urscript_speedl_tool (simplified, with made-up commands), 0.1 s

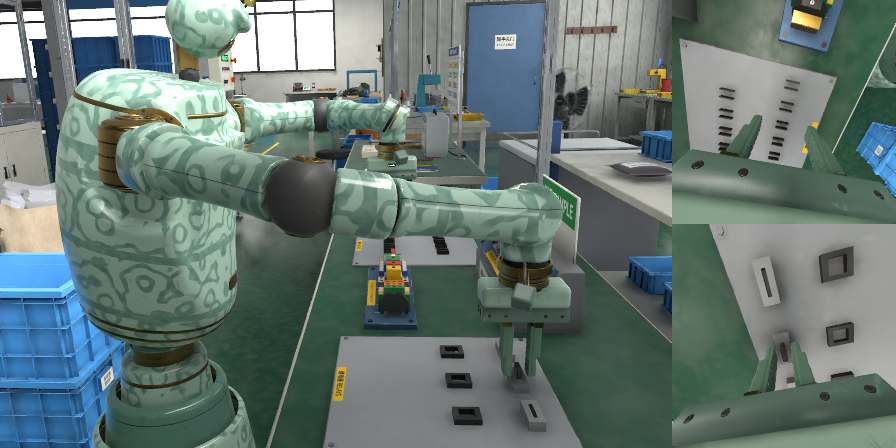R 238 398 718, 0 100 0, -100 0 8, 21. L 121 317 1313, 0 100 0, -100 0 8, 60. Base. Camera 427, -1 26 97, 100 3 0

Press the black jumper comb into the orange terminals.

right: speedl(in_tool([0.000, 0.000, 0.000, 0.00, 0.00, 0.00]), a=5)
right: rq_move(207)
left: speedl(in_tool([0.000, 0.000, 0.000, 0.00, 0.00, 0.00]), a=5)
left: rq_move(116)
set_base([0.000, 0.000, 0.00])
